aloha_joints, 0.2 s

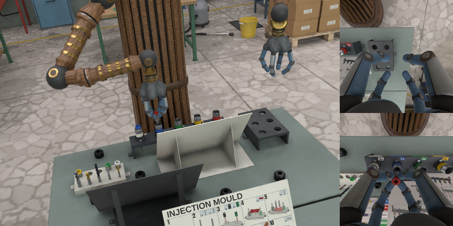R joints 54 55 -110 133 51 -100 36, 418 -104 1034, 0 0 -100, 70 71 0, 19, tips 0 -20 177, 19 0 176, 0 18 176, -20 0 177. L joints 94 106 -120 131 83 -57 -10, 397 521 1128, 0 0 -100, -71 71 0, 58, tips 0 39 179, 39 0 179, 0 -38 179, -39 0 178. Torso joints 559. Base. Camera 1788 -272 1884, -84 14 -53, 23 97 -10
[1.641, 1.857, -2.094, 2.282, 1.442, -0.988, -0.180, 0.29, 0.000, 0.039, 0.179, 0.039, 0.000, 0.179, 0.000, -0.038, 0.179, -0.039, 0.000, 0.178, 0.948, 0.954, -1.924, 2.317, 0.891, -1.754, 0.624, 0.10, 0.000, -0.020, 0.177, 0.019, 0.000, 0.176, 0.000, 0.018, 0.176, -0.020, 0.000, 0.177, 0.559, 0.000, 0.000, 0.000]

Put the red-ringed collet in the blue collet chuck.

[1.641, 1.856, -2.094, 2.282, 1.442, -0.988, -0.180, 0.29, 0.000, 0.039, 0.178, 0.038, 0.000, 0.178, 0.000, -0.038, 0.178, -0.038, 0.000, 0.178, 0.944, 0.948, -1.928, 2.312, 0.884, -1.748, 0.625, 0.02, 0.000, 0.002, 0.162, -0.012, 0.000, 0.154, -0.002, -0.011, 0.156, 0.012, -0.004, 0.154, 0.559, 0.000, 0.000, 0.000]
